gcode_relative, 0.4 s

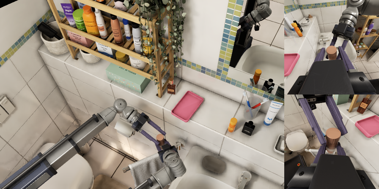R 663 -241 23, 49 62 -61, 79 -61 2, 33. L 663 -238 78, -7 -92 -38, -100 7 1, 46. Camera 153 -597 1393, 43 35 -83, 52 -85 -9

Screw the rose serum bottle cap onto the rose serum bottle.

T1 G91 G1 X-0.8 Y-0.3 Z8.0 A2.7 B-1.4 C-15.2 S17.6
T2 G91 G1 X-1.2 Y-3.0 Z8.0 A-2.2 B-0.5 C15.1 S45.8
